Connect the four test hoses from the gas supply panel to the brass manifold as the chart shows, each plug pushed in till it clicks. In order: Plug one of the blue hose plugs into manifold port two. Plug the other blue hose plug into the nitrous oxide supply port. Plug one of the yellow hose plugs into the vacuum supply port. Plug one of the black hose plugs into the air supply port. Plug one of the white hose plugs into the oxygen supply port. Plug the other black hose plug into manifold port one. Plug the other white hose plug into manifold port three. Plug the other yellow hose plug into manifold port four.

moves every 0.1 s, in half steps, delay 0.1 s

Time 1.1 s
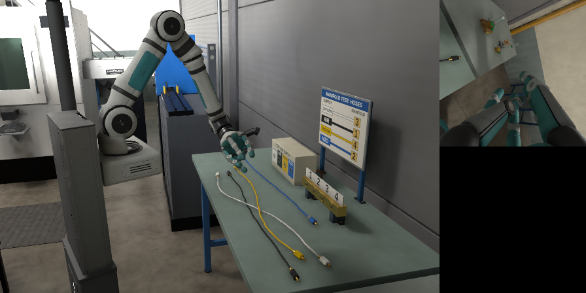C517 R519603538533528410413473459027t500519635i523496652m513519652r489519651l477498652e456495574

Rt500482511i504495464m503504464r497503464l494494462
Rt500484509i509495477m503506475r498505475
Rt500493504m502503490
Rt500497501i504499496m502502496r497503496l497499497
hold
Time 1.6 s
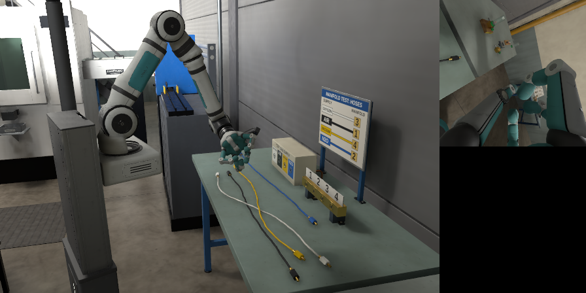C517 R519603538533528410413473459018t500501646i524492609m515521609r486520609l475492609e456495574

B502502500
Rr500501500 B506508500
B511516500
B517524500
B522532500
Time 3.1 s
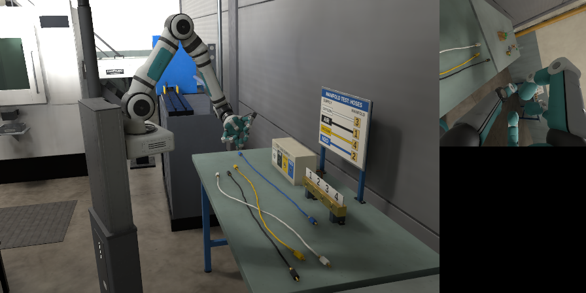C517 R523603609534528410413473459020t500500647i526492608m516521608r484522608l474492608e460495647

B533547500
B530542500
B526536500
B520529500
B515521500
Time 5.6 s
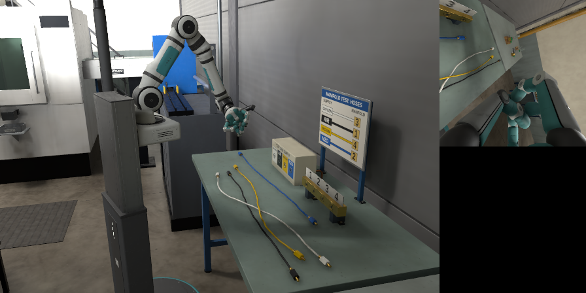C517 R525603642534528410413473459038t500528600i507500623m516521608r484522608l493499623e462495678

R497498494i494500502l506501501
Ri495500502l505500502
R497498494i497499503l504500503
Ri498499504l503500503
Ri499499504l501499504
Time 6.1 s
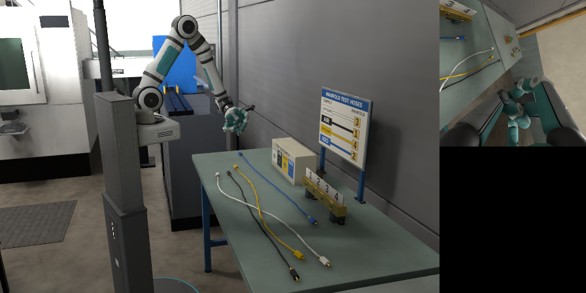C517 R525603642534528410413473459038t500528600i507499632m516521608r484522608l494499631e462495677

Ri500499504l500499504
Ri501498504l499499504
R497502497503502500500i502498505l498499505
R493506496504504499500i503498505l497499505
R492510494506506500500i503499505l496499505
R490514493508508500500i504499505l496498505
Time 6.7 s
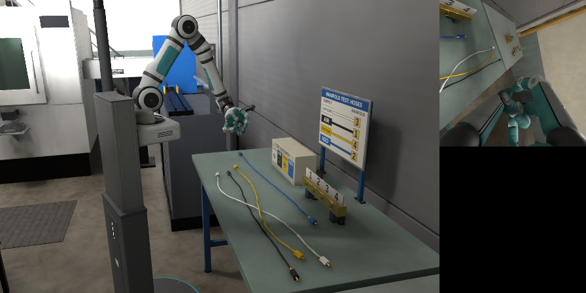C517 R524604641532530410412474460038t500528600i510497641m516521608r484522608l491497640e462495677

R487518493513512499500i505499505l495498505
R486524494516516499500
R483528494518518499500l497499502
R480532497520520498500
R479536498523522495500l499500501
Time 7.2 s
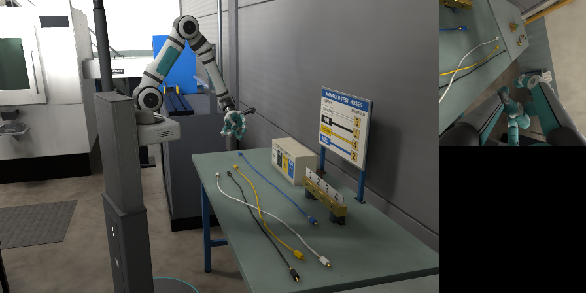C517 R521611640520541411407480469038t500528600i515495647m516521608r484522608l485495646e463496676

R479540501526526495500
R480542505528528495500
R481546512531530492500
R483546517533534491500
R485546522534536490500
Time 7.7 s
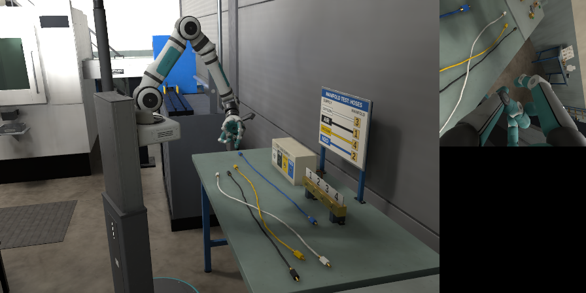C517 R515623643502562421401491490038t500528600i516495647m516521608r484522608l484495647e466497674

R491546528534538487500
R498546535537542484500
R506542541539544483500
R514540544539546480500
R526536547539548477500
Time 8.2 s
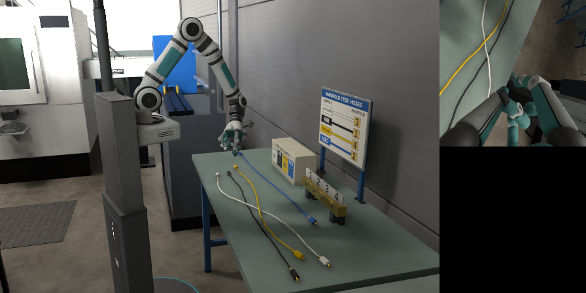C517 R514636653487584448404502527038t500528600i516495647m516521608r484522608l484495647e469498670

R537530548537552476500
R550522547538554473500
R561516544539556471500
R573508539538558470500
R584500531536560468500
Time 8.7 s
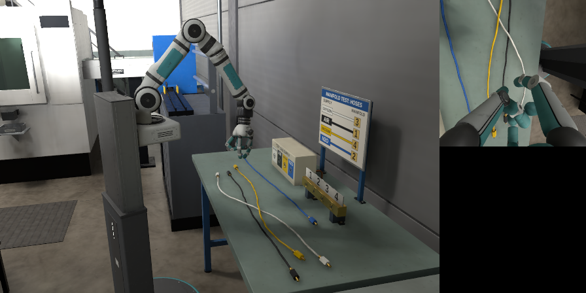C517 R527644667493599485430506571038t500528600i516495647m516521608r484522608l484495647e473500665

R593492519533562466500
R602484506531564465500
R605478492531566465500
R605472477529568467500
R604468462526568467500
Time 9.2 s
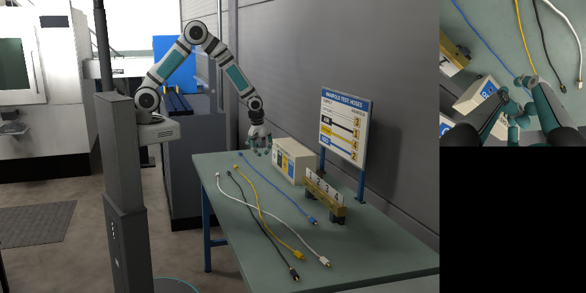C517 R555641671522597510483494598038t500528600i516495647m516521608r484522608l484495647e476502659

R600466449526568467500
R594464436525570468500
R585464427522570471500
R574468421521570472500
R566470418521572472500
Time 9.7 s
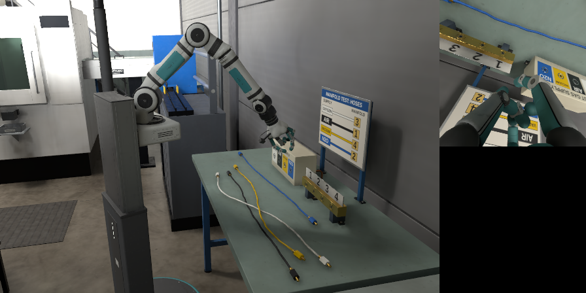C517 R581632655553584505540470587038t500528600i516495647m516521608r484522608l484495647e479504654

R555476418520572475500
R545482416522572477500
R535488420520572478500
R525494424519570479500
R515500428519570479500
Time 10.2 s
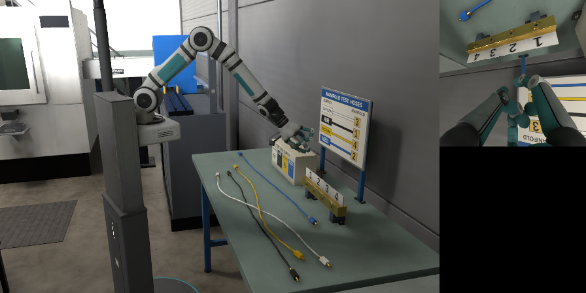C517 R595627632566573479574444539038t500528600i516495647m516521608r484522608l484495647e483509651

R505506432519568482500
R497510439519566482500
R490514446517564483500
R484516454513560485500
R478518460512558486500
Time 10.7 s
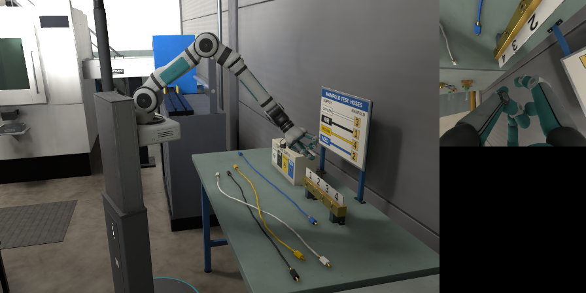C517 R595630615556569454570431482038t500528600i516495647m516521608r484522608l484495647e488515650

R474518467513554488500
R471520472512550489500
R470520477510546490500
R471518481509542492500
R472516485507538493500
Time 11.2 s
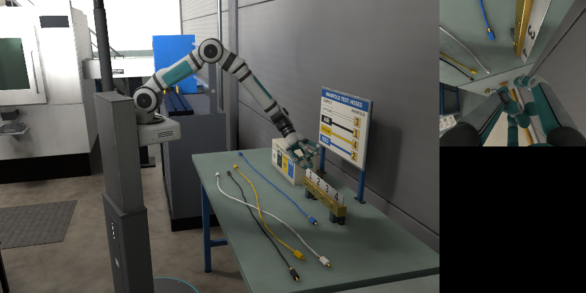C517 R588635606538570439545429446038t500528600i516495647m516521608r484522608l484495647e492521650

R472516491506534494500
R475514494504530496500
R476514495503526497500
R480510497503520497500
R484506498503514497500
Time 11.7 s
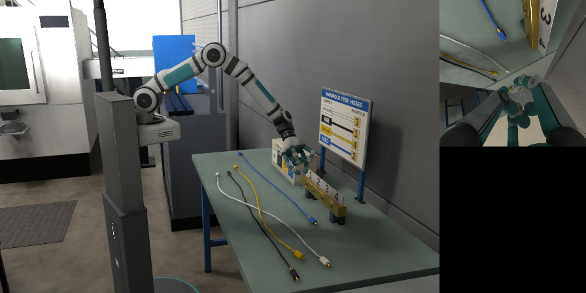C517 R581640604522571433524430433038t500528600i516495647m516521608r484522608l484495647e495524651

R487504498501512499500
R492502500
hold
hold
hold
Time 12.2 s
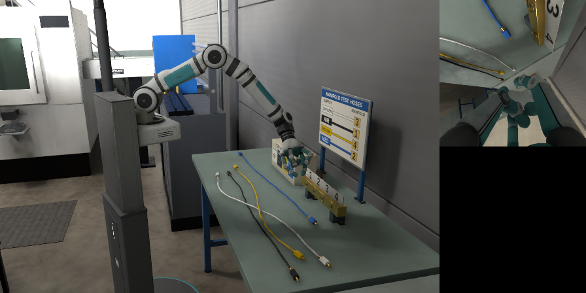C517 R580641603518572433519430431038t500528600i516495647m516521608r484522608l484495647e495525651

hold
R496496501
hold
R497496503
hold
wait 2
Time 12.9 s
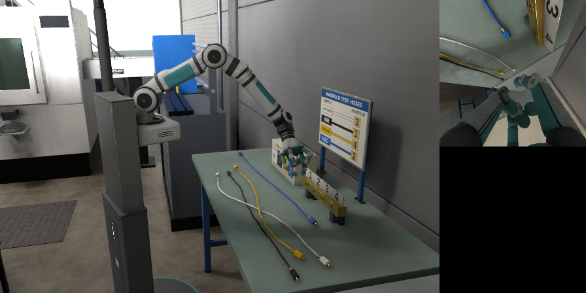C517 R580641604518572433519430431038t500528600i516495647m516521608r484522608l484495647e495525651

R501516499500502500500
R506536497
R511560497500502500500
R517578498
R518592496499502499500
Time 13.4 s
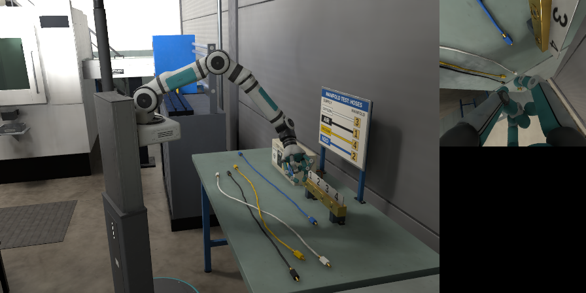C517 R582653603517572433518430431038t500528600i516495647m516521608r484522608l484495647e500536650

R520592495500504497500
R517580498
R513564499499500499500
R507544499499500499500
R504528499
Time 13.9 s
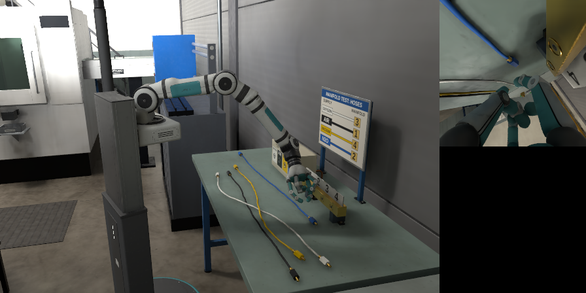C517 R587673602516571432516430431038t500528600i516495647m516521608r484522608l484495647e506555650

R501512499
hold
hold
hold
R504510496500498500500
R509526489500496500500
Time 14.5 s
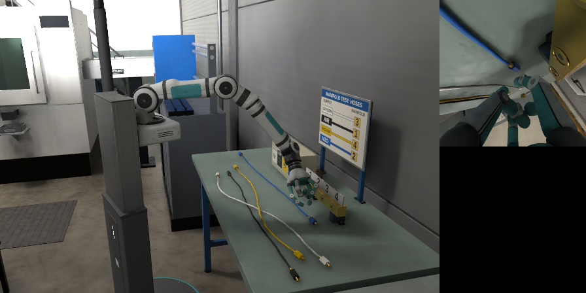C517 R588675602516571432516430431038t500528600i516495647m516521608r484522608l484495647e506558650

R510536485500494500500
R510536485499492499500
R507530487
R503524492
R502520493
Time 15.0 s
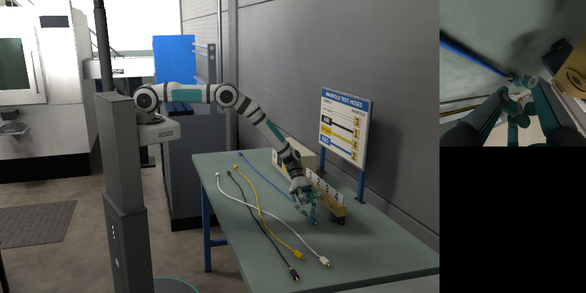C517 R591684599519571432519429432038t500528600i516495647m516521608r484522608l484495647e507568648

R500520494
R499518496
R499514496
hold
R497502500i500499500l500499500
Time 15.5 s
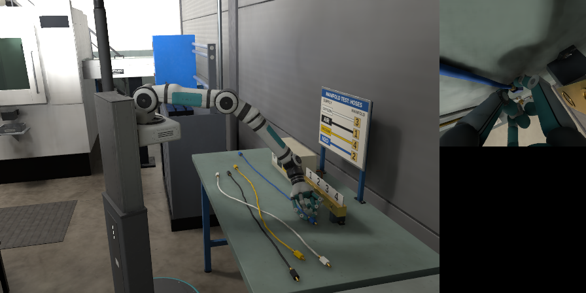C517 R591690597519571432519429432038t500528600i515497647m516521608r484522608l485496646e507574647

Ri500497500l499497501
Ri501495500l499495501
Ri489499498l510500498
Ri482503489l517503490
Ri482503489
Ri482503488
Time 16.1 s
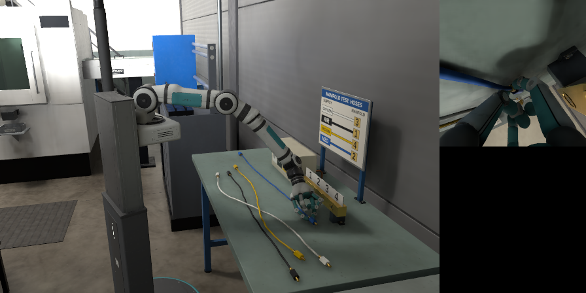C517 R591690597519571432519429432038t500528600i511498645m516521608r484522608l488498645e507574647

Ri483502490l514501491
hold
hold
hold
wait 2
R497492500499492499500
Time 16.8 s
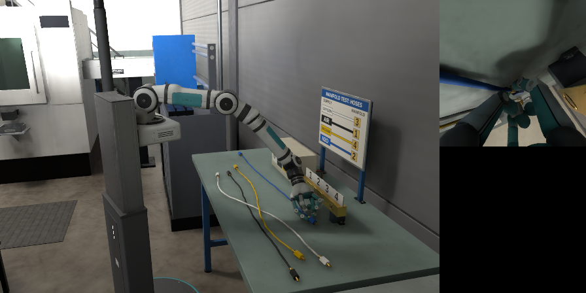C517 R591690597519571432519429432038t500528600i510498644m516521608r484522608l487498645e507574647

R496486501499486499500
R493482504499480499500
R490480504497474497500
R490478504497472497500
R490478504497474500500
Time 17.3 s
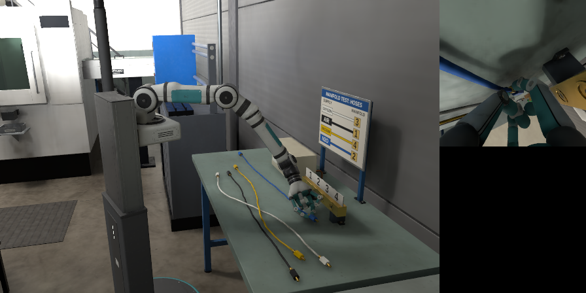C517 R591687598532569435529428437038t500528600i510498644m516521608r484522608l487498645e506563645

R490478504497474500500
R490480504497472497500
R490480504497472497500
R489480503497472497500
R487480504497474497500
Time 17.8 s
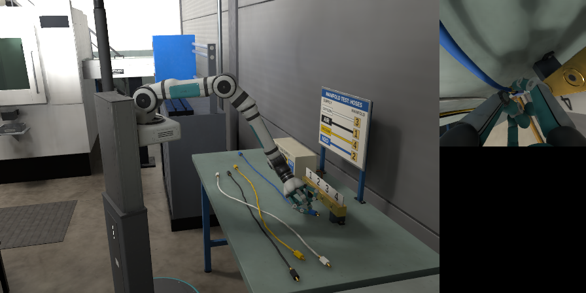C517 R589682599548567444543426448038t500528600i510498644m516521608r484522608l487498645e504553642

R487482504499474499500
R487480504499472499500
R486482502497472497500
R484482504497468500500
R482482504499466501500
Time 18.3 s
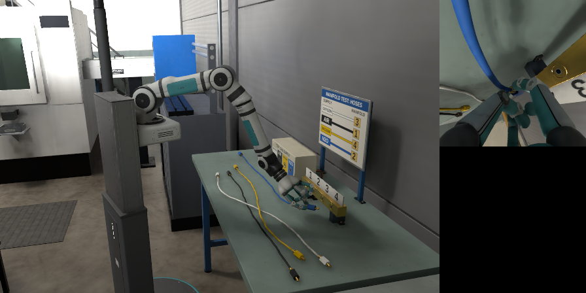C517 R587677600562565456553424462038t500528600i510498644m516521608r484522608l488498645e501545637

R482480504500464503500
R479480504501462504500
R479482504501460504500
R477482505501460504500
R476484504501460504500
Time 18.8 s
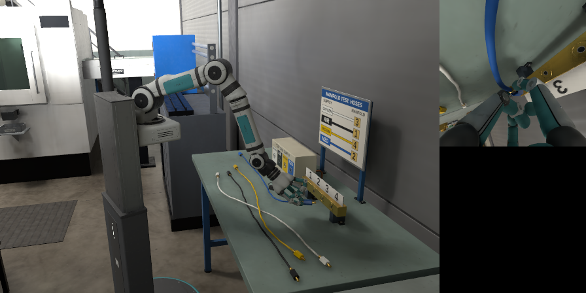C517 R582673602571568479565426482038t500528600i510498645m516521608r484522608l488498645e496538628

R474484505501460504500
R474486505501460504500
R474486505501462504500
R476488504501468504500
R480490502500472503500
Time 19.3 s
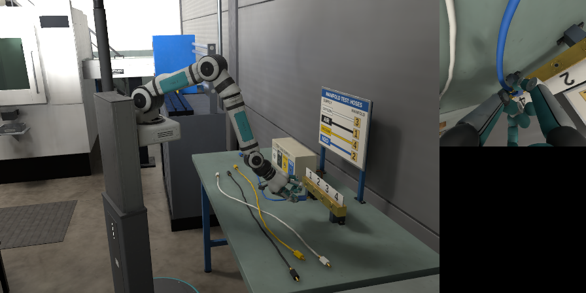C517 R576670604570571505571429506038t500528600i510499645m516521608r484522608l488498645e491534620

R486492502500480503500
R489494503501486501500
R494494503
hold
hold
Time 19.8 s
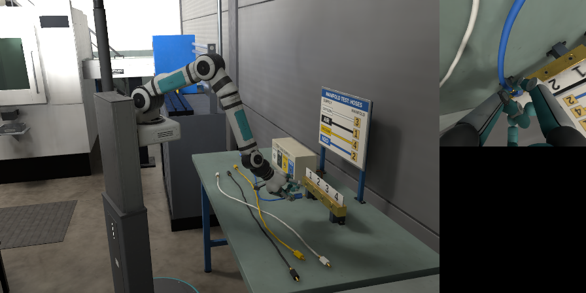C517 R573669605568572514570430515038t500528600i510499645m516521608r484522608l488498645e490533618

hold
R504504513
R512510530
R520520550
R527526563
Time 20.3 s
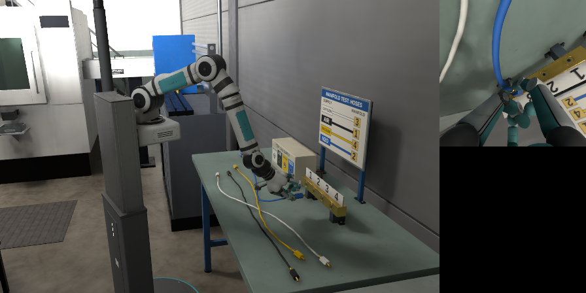C517 R576671610568572514570430515038t500528600i510499645m516521608r484522608l488498645e492535621

R529528569
R529528569
R525526562
R520520553
R515512539
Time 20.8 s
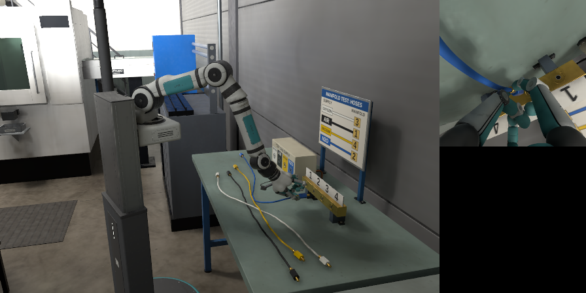C517 R584679627568572514570431515038t500528600i510498644m516521608r484522608l487498645e499542631

R508508526
R501504513
hold
hold
R500486494
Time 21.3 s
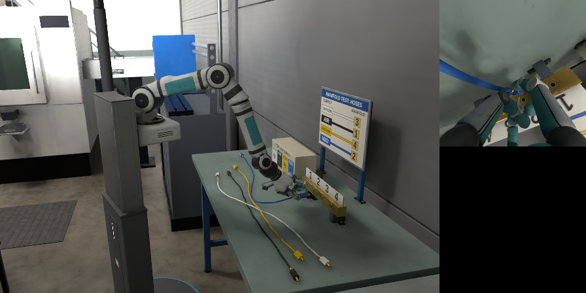C517 R585681630568572514570431515038t500528600i510498644m516521608r484522608l487499645e500544633

R503476489
R503474486
R503478489499500501500
R507484496
R511490500
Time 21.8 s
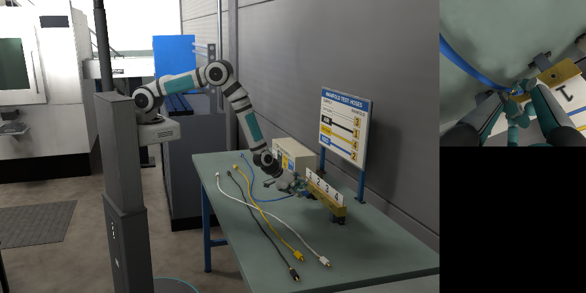C517 R587676628568572514571431515038t500528600i510498644m516521608r484522608l487498645e499540632

R511496503
R511496503
R510496505
R507494504501502499500
R510494505
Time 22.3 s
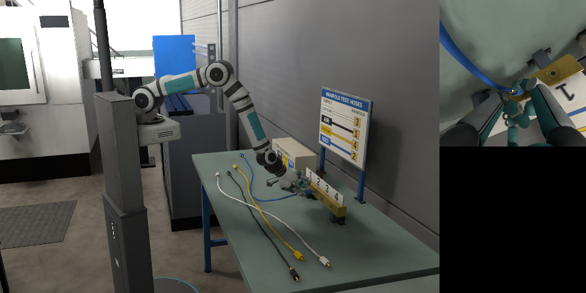C517 R590675628568572514571431515038t500528600i509497644m516521608r484522608l487498645e499541633

R511494503
R508494503
hold
hold
hold
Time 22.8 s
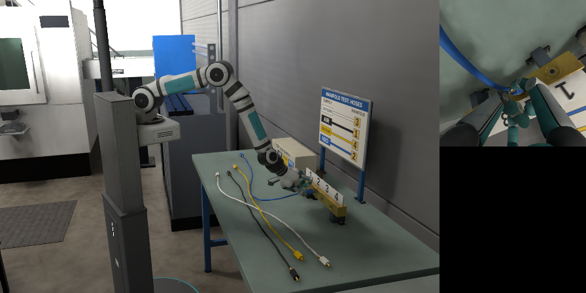C517 R592675629568572514571431514038t500528600i509496644m516521608r484522608l487496645e500542634

R507494502
R514494503
R518492505
R522490506
R525488506
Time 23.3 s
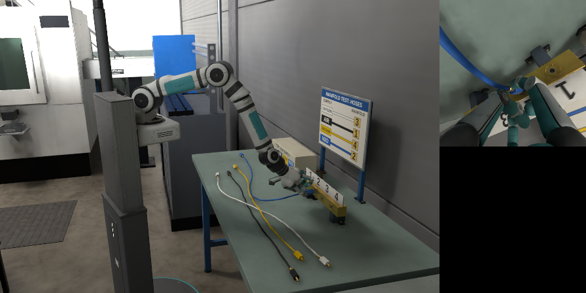C517 R593674629567573513571431514038t500528600i509492645m516521608r484522608l487493646e500542634

R528490506
R528490506
R529492508
R524492505
R521494505
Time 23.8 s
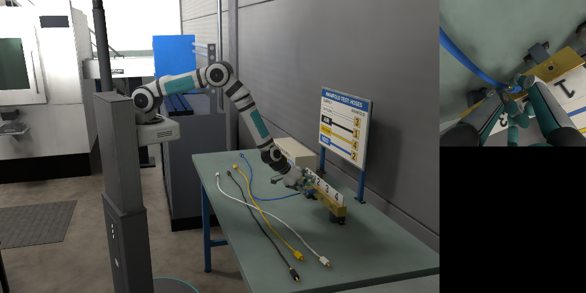C517 R595674630567573513572432514038t500528600i509489645m516521608r484522608l487489645e500542635

R510498502
R499502499
R489506497
R486504497
R487502498i484504490l515504491
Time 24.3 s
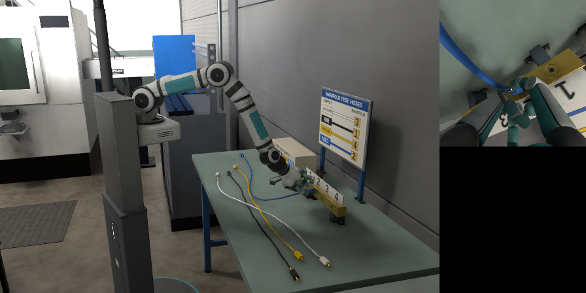C517 R593675629568572514571431514038t500528600i509496645m516521608r484522608l487497645e500542634

Rl516501491
Ri484500491l516499491
hold
Ri501499498l497499499
R493498498i509497500l491498500
hold
Ri509497500l492498500
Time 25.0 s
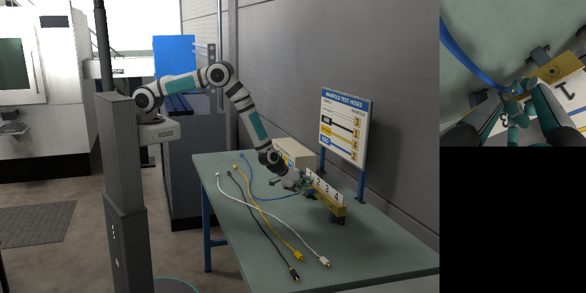C517 R592675629568572514571431514038t500528600i513496644m516521608r484522608l483496644e500542634

Ri504499501l500499501
Ri499500501l504500502
Ri497501502l506500501
Rl505500501
hold
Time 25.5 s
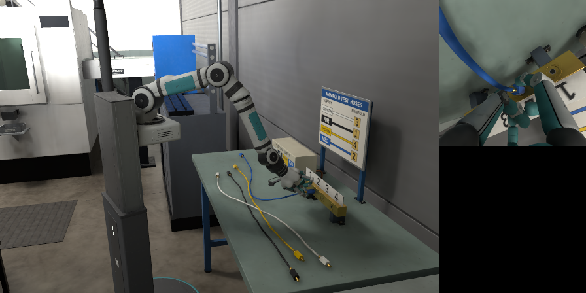C517 R592675629568572514571431514038t500528600i517495646m516521608r484522608l483495646e500542634

hold
R484484498499496499500i499500500
R470470495500490497500
R455452499502484496500
R445446508502480493500
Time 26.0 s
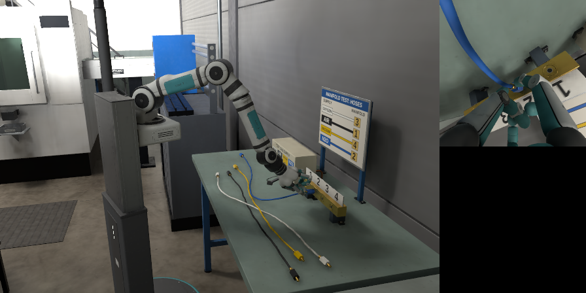C517 R588671628568571517569430517038t500528600i516495646m516521608r484522608l485495647e497536632

R447454531502476493500
R457472557503472497500
R468488583501470499500
R470496600501470499500
R470500608501470499500
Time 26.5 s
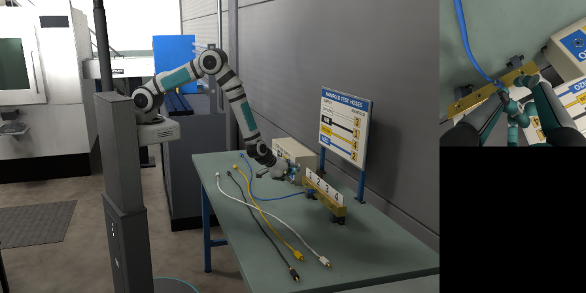C517 R577663642565568534560427532038t500528600i516495646m516521608r484522608l485495647e494528635

R473498608501472499500
R472498607503472500500
R472496607503472500500
R472498607501470499500
R472500607501470499500
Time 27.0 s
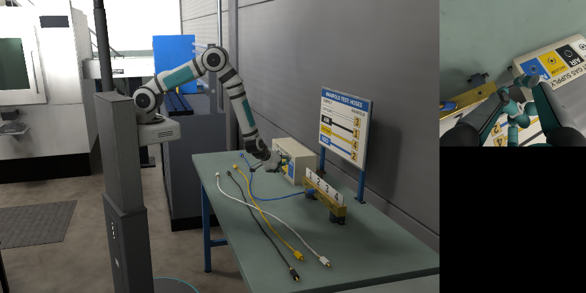C517 R570663672554567550550426545038t500528600i516495646m516521608r484522608l485495647e496527647

R472500607501472499500
R472498607501472499500
R472498607503472500500
R473498605503472500500
R473498605501472499500
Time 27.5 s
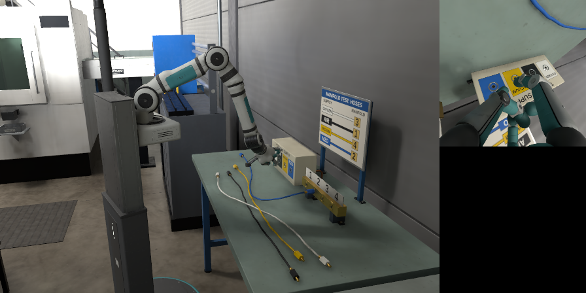C517 R563664701540567563536425556038t500528600i516495646m516521608r484522608l485495647e497529661

R473498605501472499500
R472498607501470499500
R472498607501470499500
R473500605501468499500
R473502603503466500500
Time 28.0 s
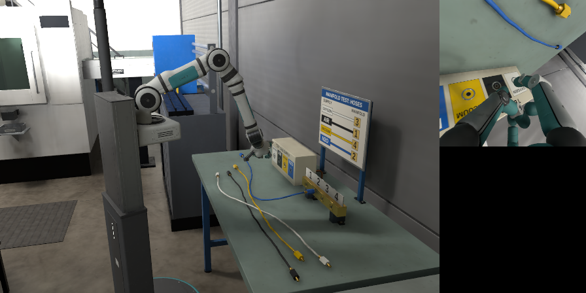C517 R555664730522566572519425563038t500528600i516495646m516521608r484522608l485495647e496532676

R475504596501466501500
R475506593500466500500
R472510595499472499500
R472514601499478499500
R469516604497480500500
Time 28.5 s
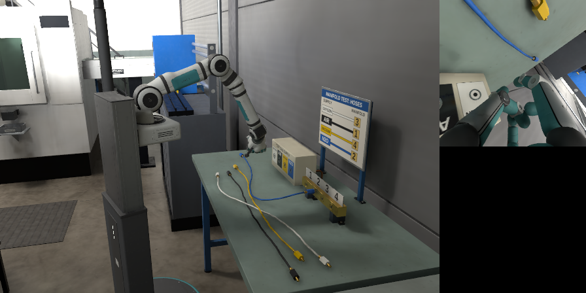C517 R548666757501566575500425566038t500528600i516495646m516521608r484522608l485495647e495540690

R468520602494480500500
R469522598494478500500
R469524593496476498500
R472522578496480498500
R477518563496484498500
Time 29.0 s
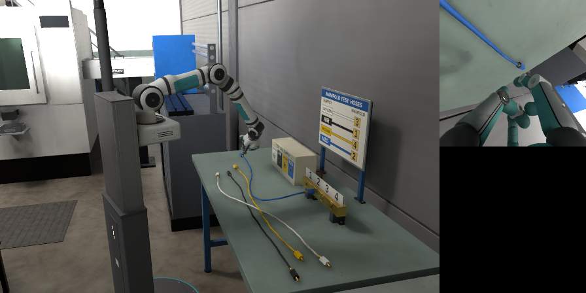C517 R539673784486570570486428568038t500528600i516495646m516521608r484522608l485495647e491553704

R485512545499488499500
R491508528500492500500
R494502511500496500500
hold
hold
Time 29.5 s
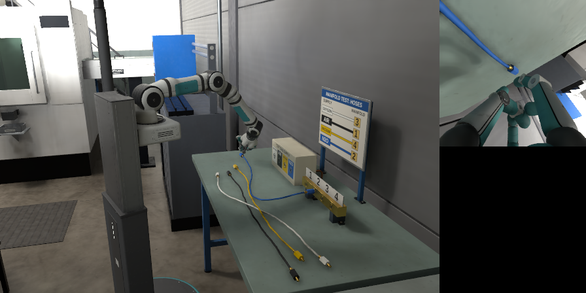C517 R536676793480571568480430568038t500528600i516495646m516521608r484522608l485495647e490559708

R500498497
R501500499
R497512506
R491522511500502500500
R488532517500504500500
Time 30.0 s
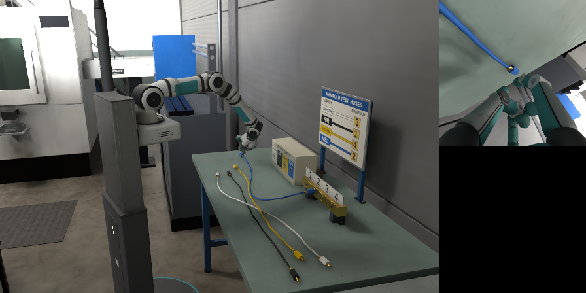C517 R536678794480571568480430568038t500528600i516495646m516521608r484522608l485495647e490562709

R491534517
R491530511
R494522508
R496518504501502499500
R497518503
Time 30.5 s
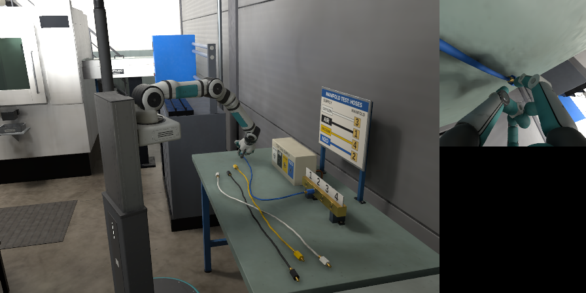C517 R534686798482571568482430569038t500528600i516495646m516521608r484522608l485495647e489569711

R497516503
R497516503
hold
Ri500499501
Ri500498502l499498501
